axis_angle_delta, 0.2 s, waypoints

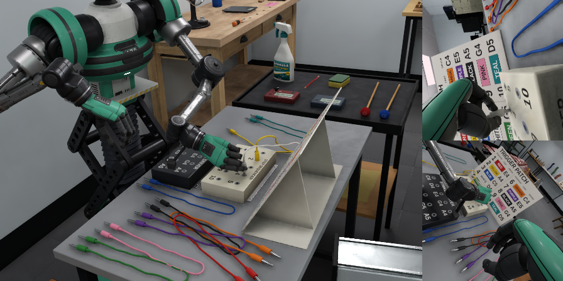R 369 -299 1043, -1 0 -100, 74 67 0, 18, tips 15 30 124, 21 63 125, 4 63 125, -12 64 122, -27 66 109. L 546 -10 879, 44 73 -52, -87 49 -4, 1, tips 14 -35 124, 16 -57 125, 6 -45 63, -10 -43 56, -22 -42 51. Base. Camera 1226 -907 1550, -59 67 -46, 77 63 -7

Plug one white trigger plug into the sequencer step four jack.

right index: 0.0 0.0 0.0; middle: 0.0 0.0 0.1; ring: 0.0 0.0 0.0; little: 0.0 0.0 0.0
left position: 0.0 0.0 0.1; rotation: 0.27 0.38 0.88 0.1; gripper: 0.0; thumb: 0.0 -0.2 -0.1; index: 0.1 0.2 0.0; middle: 0.0 0.0 -0.1; ring: 0.0 0.0 0.0; little: 0.0 0.0 0.0
base: 0.0 0.0 0.0
